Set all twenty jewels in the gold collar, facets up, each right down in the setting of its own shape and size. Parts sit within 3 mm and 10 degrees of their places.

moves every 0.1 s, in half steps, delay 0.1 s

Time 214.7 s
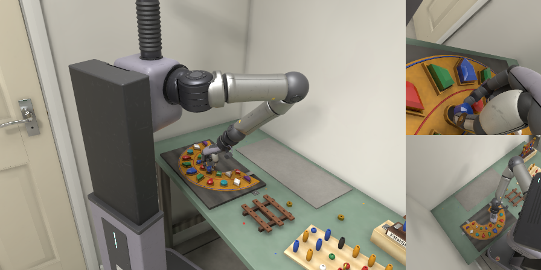C529 R509679505499600501407499536006t513527605i513552605m506538553r492536547e568580466

R498514501
R498514501
R498514501
R498510501
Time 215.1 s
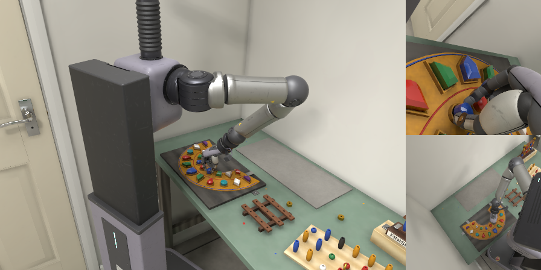C529 R509682505498600500408498538006t513527605i513552605m506538553r492537547e568582465

hold
hold
hold
Rt501507498i500494498
R498502501t500499500i500499500
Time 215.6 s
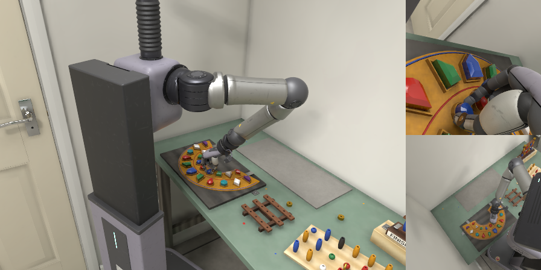C529 R509683505498600500408498538006t513527605i513552605m506538553r492537547e568583466

Rt500498500i500501500
Rt500497500i500503500
Rt500497500i500504500
Rt500495500i500505500m500499502r500499502
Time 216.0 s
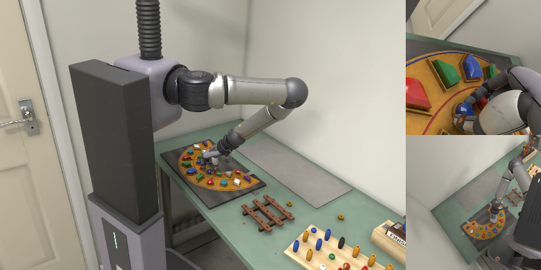C529 R509683505498600500408498538009t513525605i513554606m506538553r492537547e568583466

Rm500499505r500499504
Ri500501500r500499504
Rt500499500m499500505r500499505
Rt500501500m499500505r500499504
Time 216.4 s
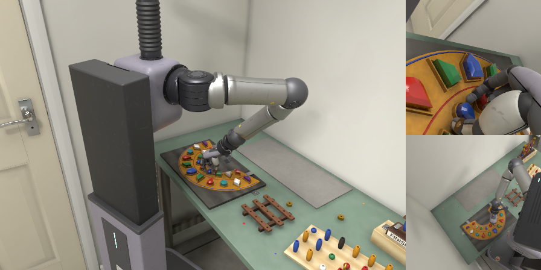C529 R509683505498600500408498538015t513521605i513558606m506537557r492535550e568584466

R498498501t500501500r500499504
R498496501
R498480501m500500501
R498450501m500500501
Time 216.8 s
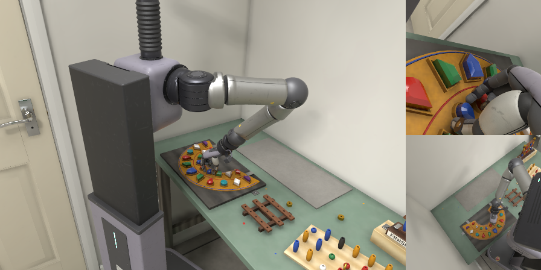C529 R509683505498600500408498538014t513521605i513558606m505537561r492534555e568584466

R501416504
R508386510
R526374527t500492500i500507500
R551380553t500483500i500516500
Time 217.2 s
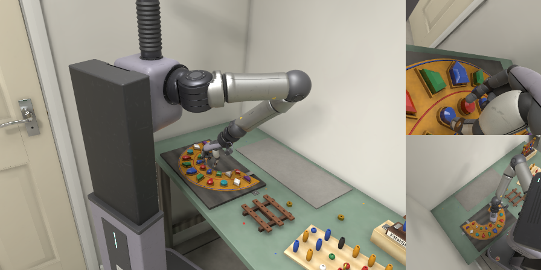C529 R510673506498600500408498538014t513521605i513558606m505537562r492534556e568576462

R580404583499500498500t500482500i500517500
R609436614
R622462628499500498500
R622482628
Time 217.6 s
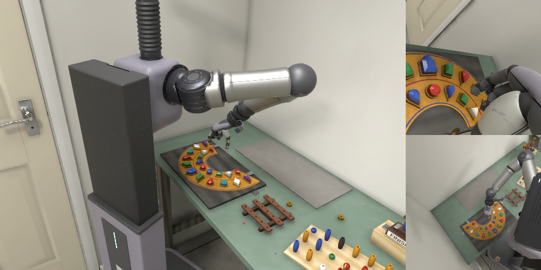C529 R521656516499600500408499538040t513504605i513575606m505537562r492534556e568570455

R601490608
R572494579
R543496549501500497500
R521498525
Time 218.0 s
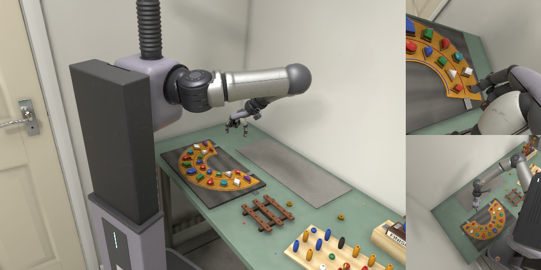C529 R538654534499600500408499538043t513502605i513576606m505537562r492534556e567573465

hold
hold
hold
hold
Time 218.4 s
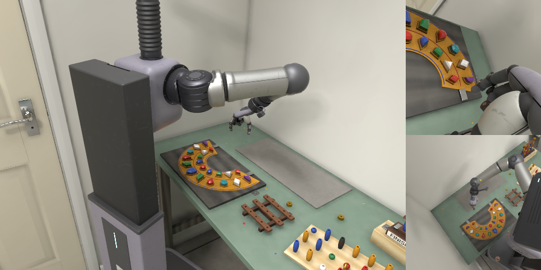C529 R541654538500600500408500538043t513502605i513576606m505537562r492534556e567574468

hold
hold
hold
hold
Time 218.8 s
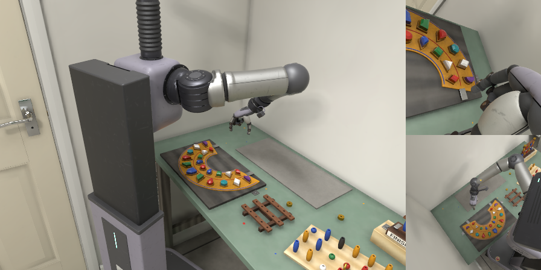C529 R541654538500600500408500538043t513502605i513576606m505537562r492534556e567574468

hold
hold
